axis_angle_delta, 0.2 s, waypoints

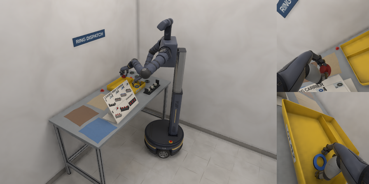R 389 -161 19, 0 0 -100, 98 19 0, 66, tips 15 6 124, 23 87 125, 7 87 125, -10 41 66, -22 39 59. L 489 170 327, 14 -4 -99, -96 25 -14, 20, tips 15 -28 124, 24 -61 126, 6 -65 126, -10 -43 56, -22 -42 51. Base. Camera 135 2033 1246, 9 -85 -51, -99 -10 0

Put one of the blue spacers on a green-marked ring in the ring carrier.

right position: -0.1 -0.1 -0.2; gripper: 6.6; thumb: 0.0 0.0 0.0; index: 0.0 0.1 0.0; middle: 0.0 0.1 0.0; ring: 0.0 0.0 0.0; little: 0.0 0.0 0.0
left position: 0.0 0.0 0.0; gripper: 0.5; thumb: 0.1 -1.2 -0.3; index: -0.1 0.7 -0.2; middle: 0.0 0.5 -0.2; ring: 0.0 0.1 0.0; little: 0.0 0.0 0.0
base: 0.0 0.0 0.0
